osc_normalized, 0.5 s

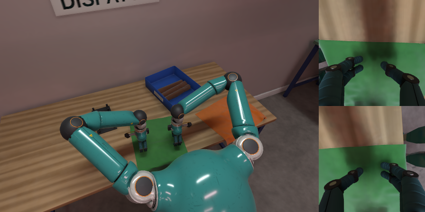R 358 -44 39, 0 -1 -100, -99 13 0, 39, tips 0 -28 145, 12 28 146, -12 28 146. L 385 144 39, -1 0 -100, 99 -12 -1, 40, tips 0 29 146, 12 -28 147, -12 -27 146. Base. Camera -203 272 977, 64 -25 -72, -35 -94 1

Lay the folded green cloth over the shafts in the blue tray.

[-0.003, -0.002, -0.134, 0.000, 0.000, 0.000, 0.37, 0.000, 0.000, 0.000, 0.000, 0.000, 0.000, 0.000, 0.000, 0.000, -0.002, 0.002, -0.132, 0.000, 0.000, 0.000, 0.37, 0.000, 0.000, 0.000, 0.000, 0.000, 0.000, 0.000, 0.000, 0.000, 0.000, 0.000, 0.000]
